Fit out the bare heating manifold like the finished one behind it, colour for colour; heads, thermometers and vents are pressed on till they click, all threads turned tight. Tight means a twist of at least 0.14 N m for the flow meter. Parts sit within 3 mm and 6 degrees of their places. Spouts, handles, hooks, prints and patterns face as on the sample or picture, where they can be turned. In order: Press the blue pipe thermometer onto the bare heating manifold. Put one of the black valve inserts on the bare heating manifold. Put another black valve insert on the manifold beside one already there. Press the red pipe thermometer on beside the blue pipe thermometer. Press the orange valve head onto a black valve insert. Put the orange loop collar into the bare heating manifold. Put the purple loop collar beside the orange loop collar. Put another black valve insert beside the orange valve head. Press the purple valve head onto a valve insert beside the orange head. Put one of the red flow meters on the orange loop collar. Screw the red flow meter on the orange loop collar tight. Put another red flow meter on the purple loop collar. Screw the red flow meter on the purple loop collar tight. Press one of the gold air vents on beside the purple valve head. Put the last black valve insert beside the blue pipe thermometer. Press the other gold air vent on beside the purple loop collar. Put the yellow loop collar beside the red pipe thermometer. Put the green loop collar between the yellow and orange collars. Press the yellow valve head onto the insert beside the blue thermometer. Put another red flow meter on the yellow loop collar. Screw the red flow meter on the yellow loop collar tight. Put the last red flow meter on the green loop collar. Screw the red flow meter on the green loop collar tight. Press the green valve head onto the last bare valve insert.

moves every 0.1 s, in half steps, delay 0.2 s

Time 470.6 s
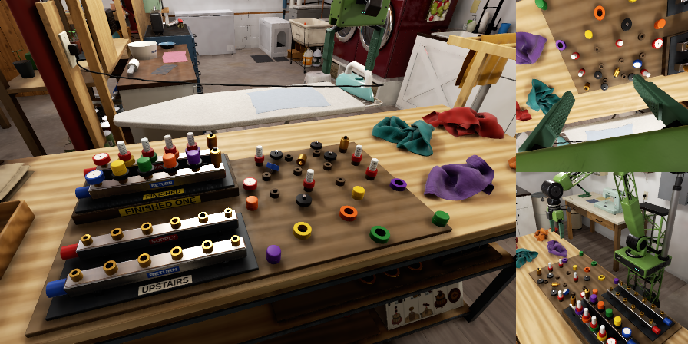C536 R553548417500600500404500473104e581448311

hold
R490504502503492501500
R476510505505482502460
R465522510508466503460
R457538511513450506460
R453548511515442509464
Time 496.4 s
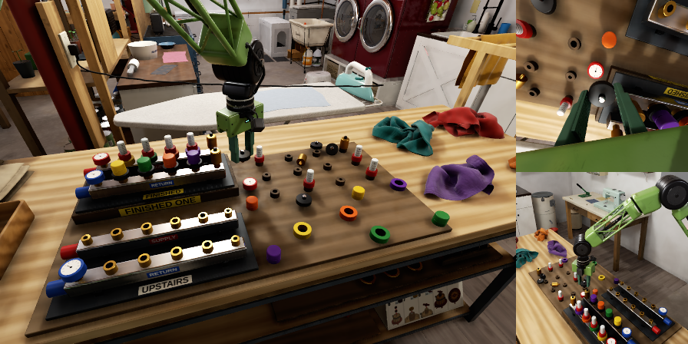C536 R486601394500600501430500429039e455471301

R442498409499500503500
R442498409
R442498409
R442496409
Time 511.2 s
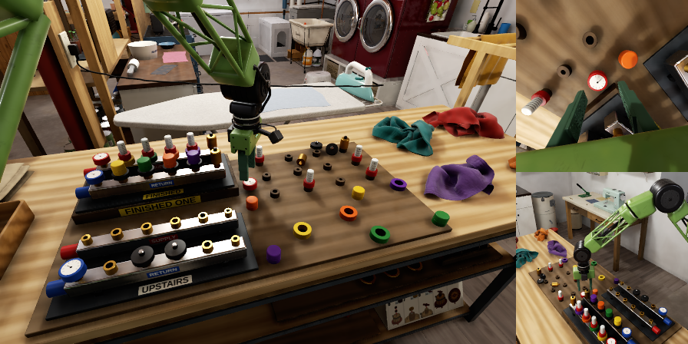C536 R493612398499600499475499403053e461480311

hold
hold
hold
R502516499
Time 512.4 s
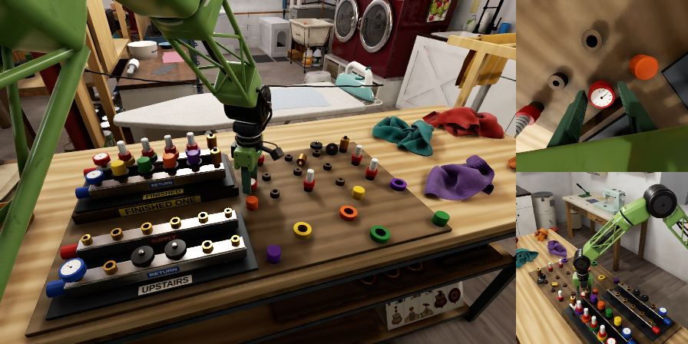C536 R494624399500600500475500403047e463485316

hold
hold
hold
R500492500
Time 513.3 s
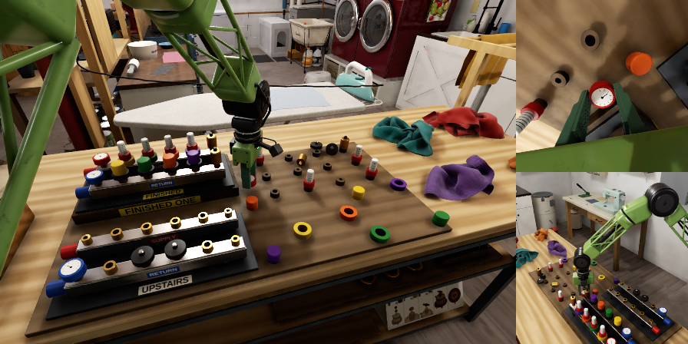C536 R493619398500600500470500405038e462483314

R414468442500566500500
R413478440500566500500
R411486439498564501500
R410486437499564503500
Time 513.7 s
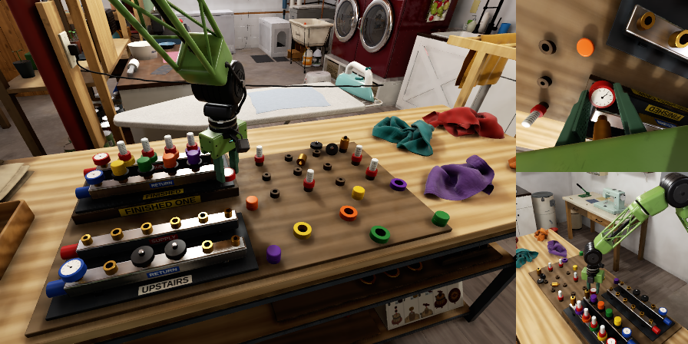C536 R478608388501600500432501427038e452471302

R410486437499566503500
R411486439500566500500
R409488440500566500500
R411486439498566501500
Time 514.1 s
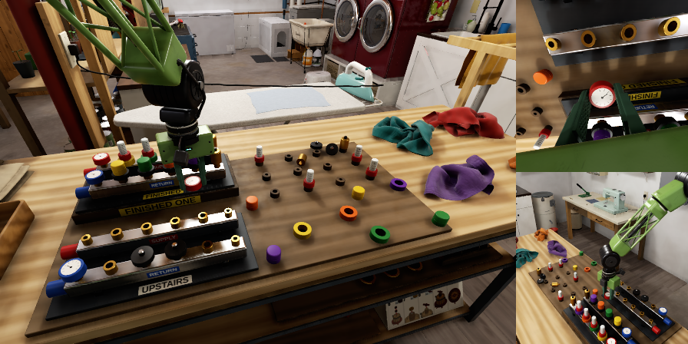C536 R459605374500600500406500467038e441462292

R411486439498566501500
R411488439498566501500
R410488437501566502500
R411488439501566502500
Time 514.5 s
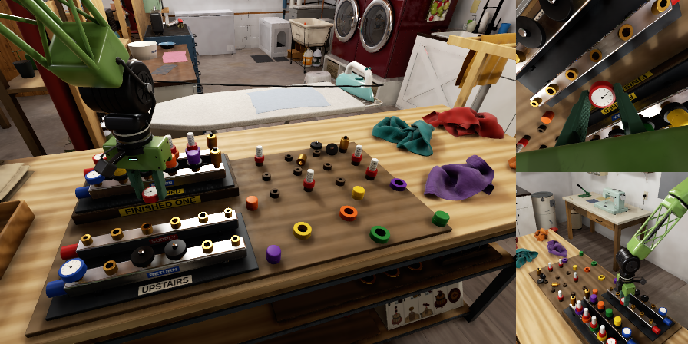C536 R436602359501600500402501522038e428454279

R411492439500564500500
R417500445498558501500
R443518461498536501500
R470532480
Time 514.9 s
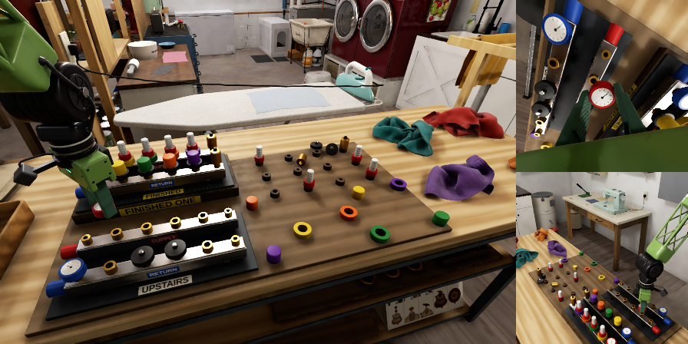C536 R420600347501600500420500561038e421450270

R490530496501502502500
R497516499
hold
R500502500
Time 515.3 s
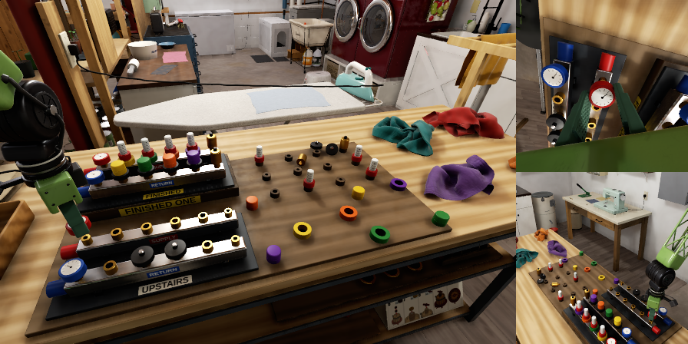C536 R411605342500600500431500573038e417451271

hold
hold
hold
R500506500498502501500
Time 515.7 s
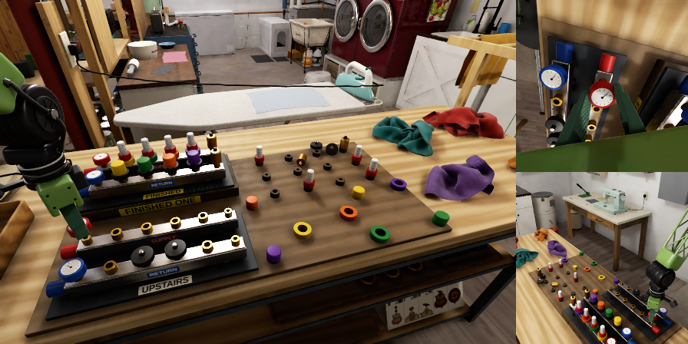C536 R411606342500600500431500573038e417451271

R498512501
R499516503
R500514500
R500514500
R500516500
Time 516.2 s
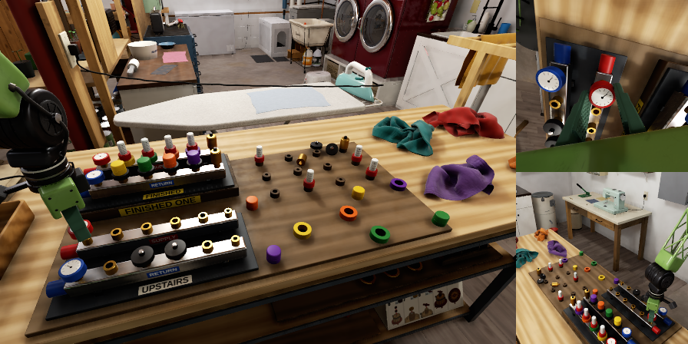C536 R411608342499600499432500573038e417452274

R500520500
R499524498
R499524498
R499530498
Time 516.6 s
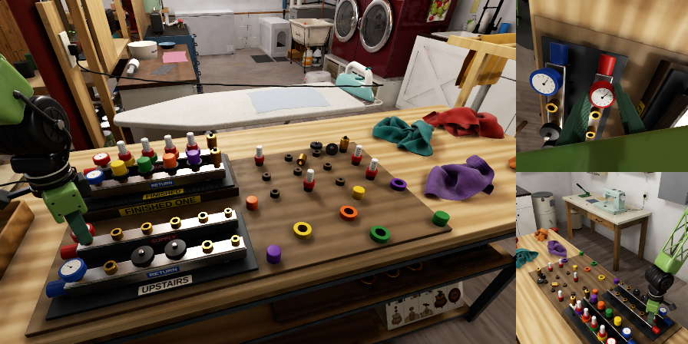C536 R411611342499600500432500573038e417453276

hold
hold
R500514500
R500508500
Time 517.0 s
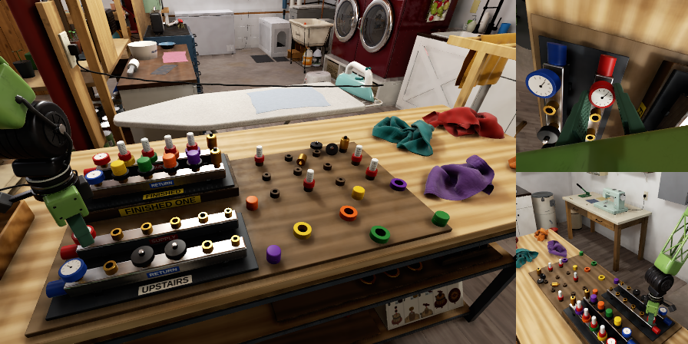C536 R411612342499600500432499573037e416453277

R500506500
R500506500498500501510
R500504500498500501509
hold
hold
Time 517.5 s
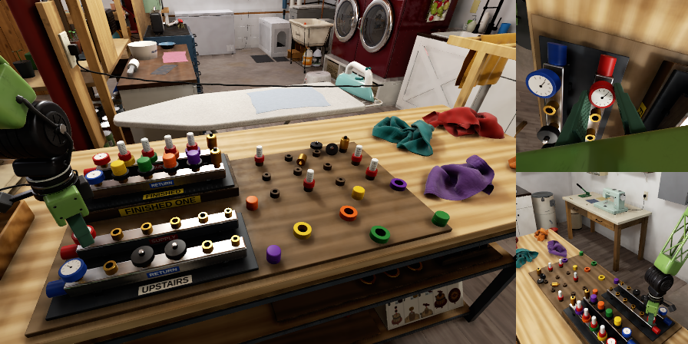C536 R411612342499600500432500573042e417454277

R500496500
R500480500
R505462502500500500497
R537462517
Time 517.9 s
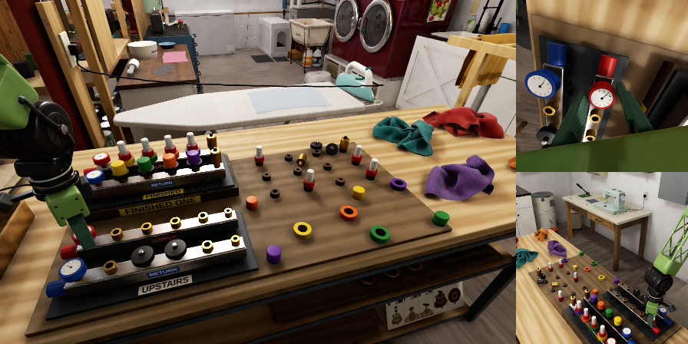C536 R411612342499600499432500573047e417454277

R573476535
R593492544500498500500
R598500544
R599508546
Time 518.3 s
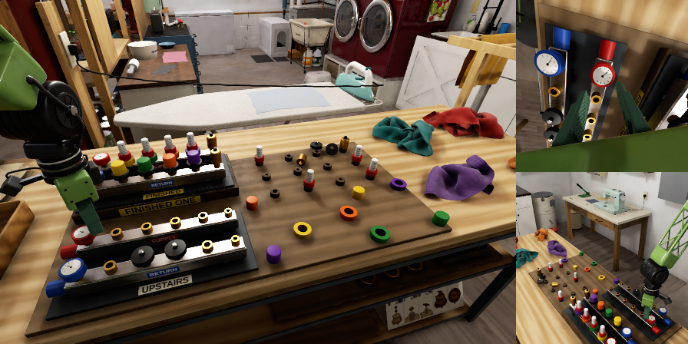C536 R419605346499600499432500573044e421452274

R599510546
R599508546501498497500
R600508546
R599508546
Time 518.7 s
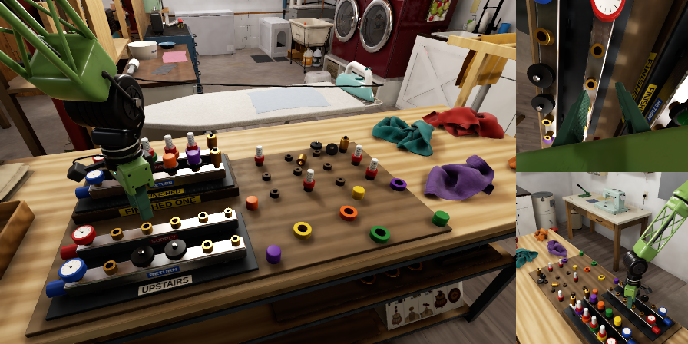C536 R440606356499600499431500573044e432456281

R599510546
R599508546500498500500
R600508546
R598508544501498497500
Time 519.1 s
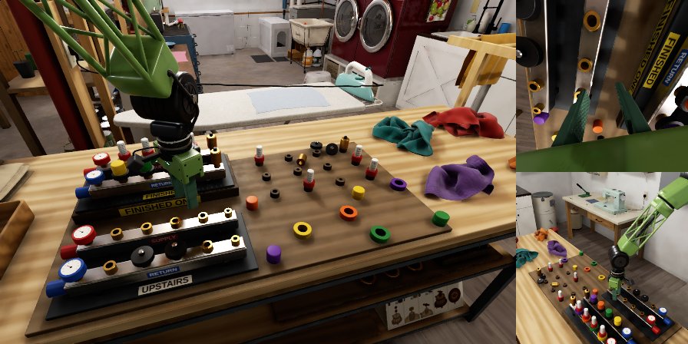C536 R462608366499600499430500572044e443461289

R598512544
R593518544
R583526540
R551530525
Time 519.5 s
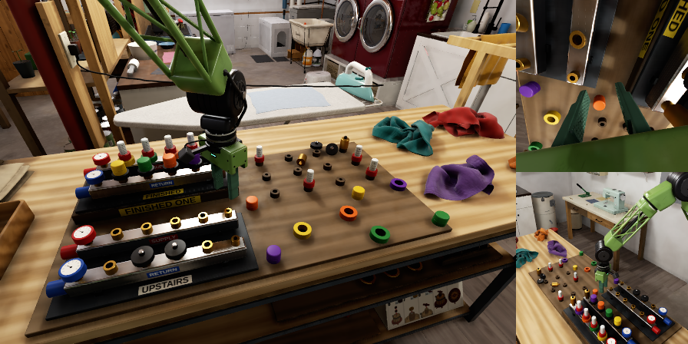C536 R483609376500600499429500571044e455468296

R521530509
R505524502
R500514500
R498506501
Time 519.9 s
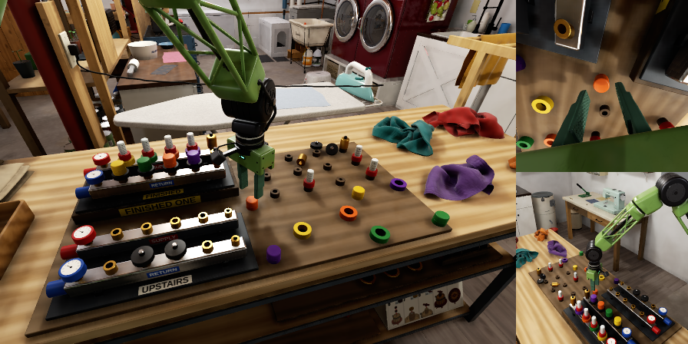C536 R495616381500600499429500571044e463474303

hold
hold
hold
R501520497501498502500
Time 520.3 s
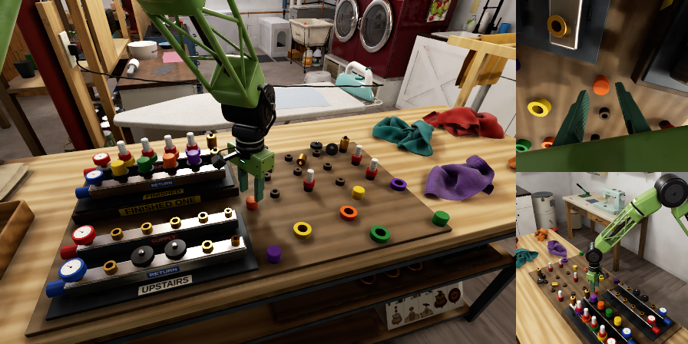C536 R495617381500600500429500571044e463475304

R501538497
R502540499
R500528500
R500518500
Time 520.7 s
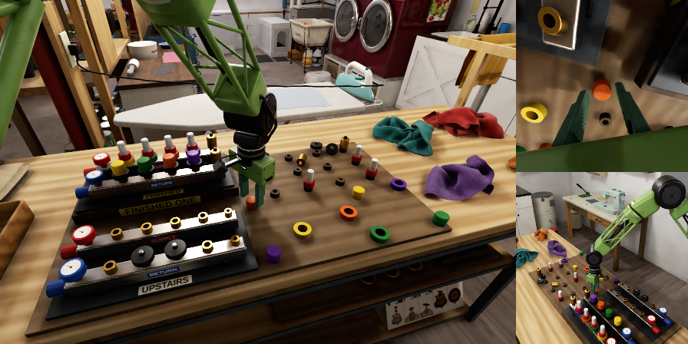C536 R495623381499600500429500570044e464477306

R500514500
hold
R500502500
R500500500500500500476
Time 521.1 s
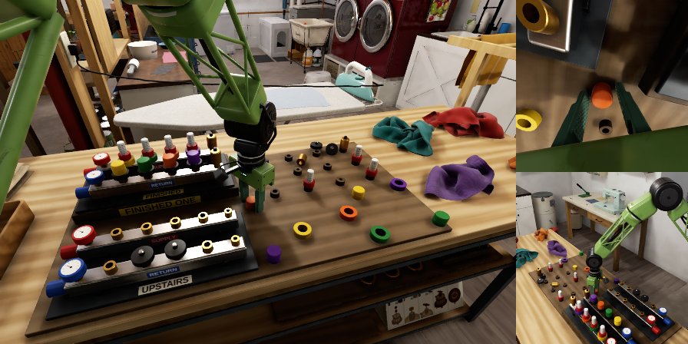C536 R495626381499600500429500570044e465479308

hold
R500500500
hold
hold
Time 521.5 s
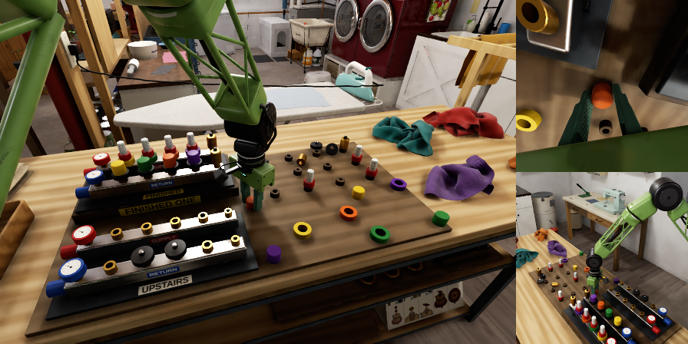C536 R495626381499600500429500570030e465479308

hold
R500498500
R500492500
R499482498
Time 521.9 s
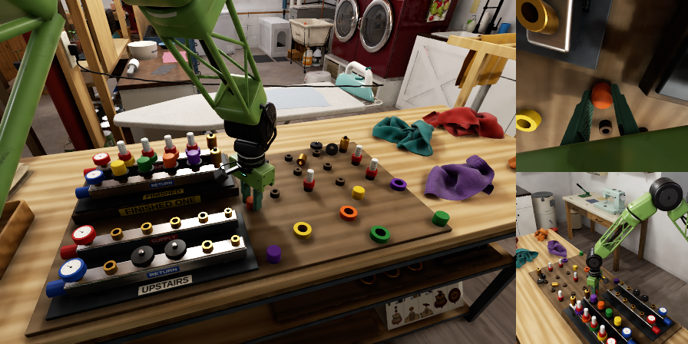C536 R495626381499600500429500570029e465479308

R491456489
R479434474
R463428452
R452440435
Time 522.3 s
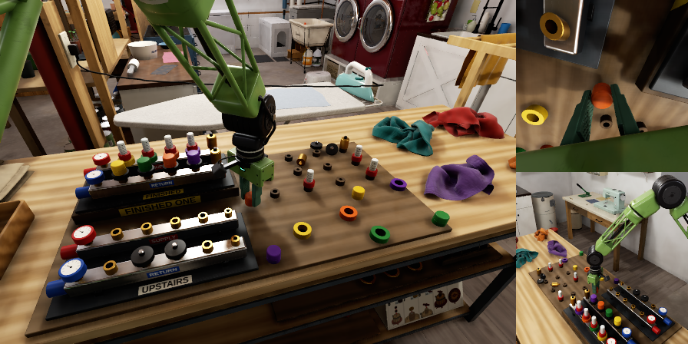C536 R494620379499600500429500570029e464476305

R443452424
R439460419
R439466419
R438468417
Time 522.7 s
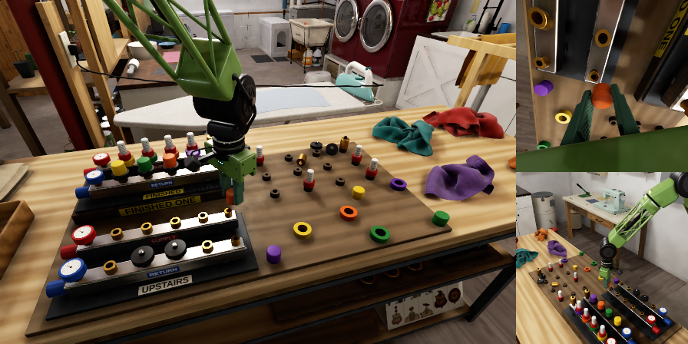C536 R483608365500600501429499570029e456464290

R438472417
R436472418
R436478418
R443488424
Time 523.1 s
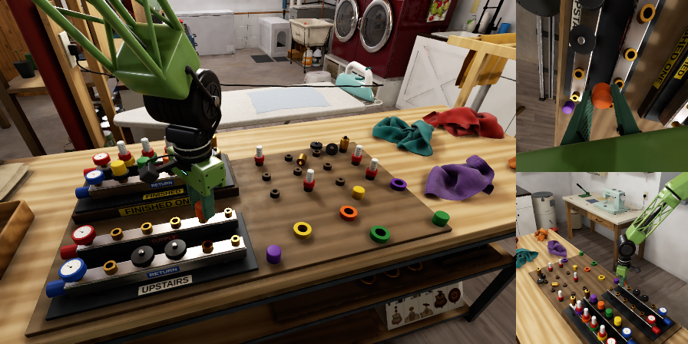C536 R470601347500600500429500570029e446454274

R462510449
R482526477
R496526495
R499514498
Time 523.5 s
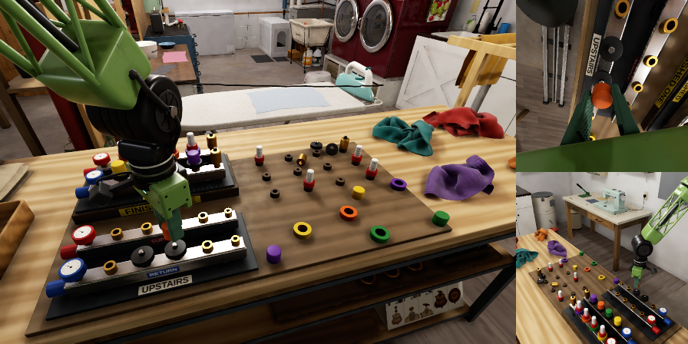C536 R460600334500600500429500570029e439448262

hold
R501504502
hold
hold
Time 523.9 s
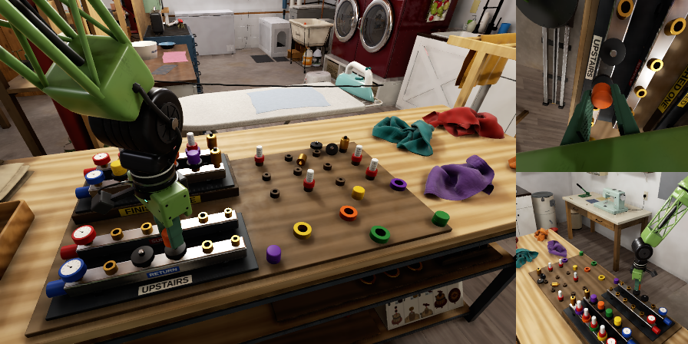C536 R460603333499600500429500570029e440449265

hold
R500504500
R500508500499500498500
R500512500
R498514501
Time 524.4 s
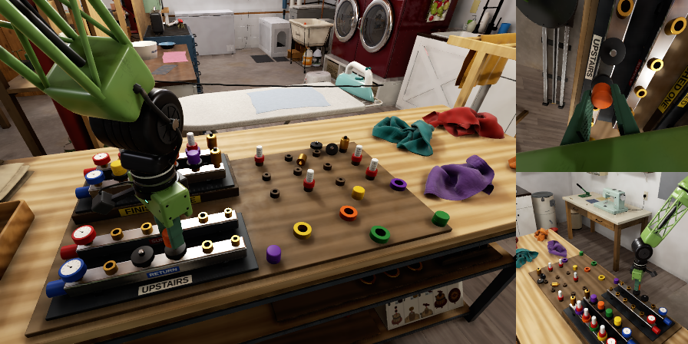C536 R460604333499600500429500570029e440449265

R500518500
R500520500
R500522500
R500520500
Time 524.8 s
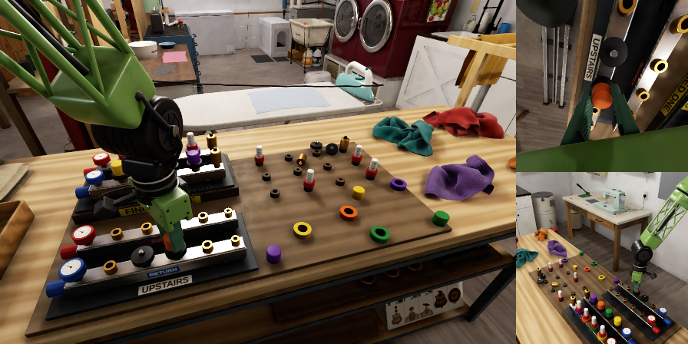C536 R460607333500600500429500570029e440450268

R500520500
R499520498500500500500
hold
hold
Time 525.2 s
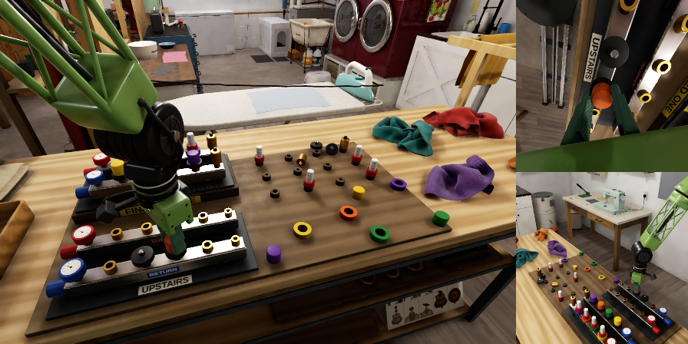C536 R460608334500600500429500570029e441451269

R499514498
R499506498
R499504498
R499504498498500501511
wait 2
